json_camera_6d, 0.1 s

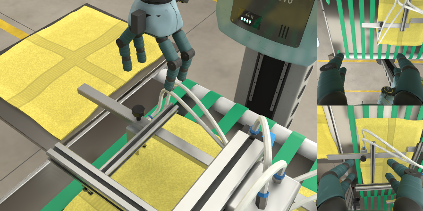R -7 -64 684, -3 78 63, 80 40 -46, 71, tips 19 -43 131, 19 45 131, -19 45 131, -19 -45 131. L 382 -26 511, -3 71 70, -80 -44 41, 112, tips 19 66 131, 19 -66 131, -19 -66 131, -19 66 131. Camera 699, 3 -71 -70
{"right": {"position": [-0.007, -0.064, 0.684], "rotation": [0.606, -0.489, 0.627, 0.795, 0.399, -0.457], "gripper": 0.071, "thumb": [0.019, -0.043, 0.131], "index": [0.019, 0.045, 0.131], "middle": [-0.019, 0.045, 0.131], "ring": [-0.019, -0.045, 0.131]}, "left": {"position": [0.382, -0.026, 0.511], "rotation": [-0.602, 0.550, -0.579, -0.798, -0.441, 0.412], "gripper": 0.112, "thumb": [0.019, 0.066, 0.131], "index": [0.019, -0.066, 0.131], "middle": [-0.019, -0.066, 0.131], "ring": [-0.019, 0.066, 0.131]}}

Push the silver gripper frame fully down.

{"right": {"position": [-0.022, -0.031, 0.672], "rotation": [0.603, -0.425, 0.675, 0.797, 0.354, -0.490], "gripper": 0.064, "thumb": [0.019, -0.039, 0.131], "index": [0.019, 0.040, 0.131], "middle": [-0.019, 0.040, 0.131], "ring": [-0.019, -0.040, 0.131]}, "left": {"position": [0.382, -0.027, 0.511], "rotation": [-0.602, 0.549, -0.580, -0.798, -0.440, 0.412], "gripper": 0.112, "thumb": [0.019, 0.066, 0.131], "index": [0.019, -0.066, 0.131], "middle": [-0.019, -0.066, 0.131], "ring": [-0.019, 0.066, 0.131]}}
